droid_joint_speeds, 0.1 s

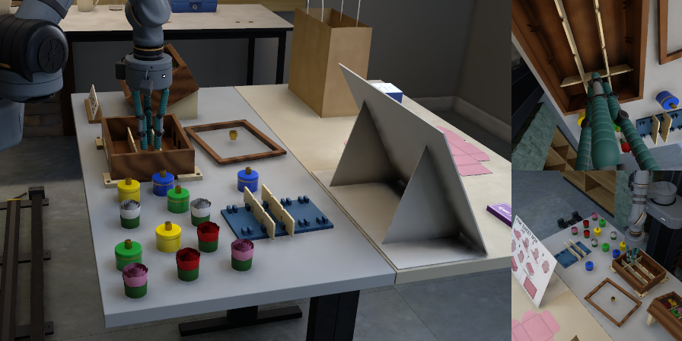R joints 38 -84 37 118 -6 29 -84, 416 141 871, 0 1 -100, 86 51 0, 20. Torso joints 774. Base. Camera 231 -1197 1435, 28 86 -42, 96 -29 5

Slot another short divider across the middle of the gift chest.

[0.08, 0.24, -0.25, -0.03, -0.05, 0.35, -0.23, 0.82, 0.000, 0.000, 0.000, 0.00]
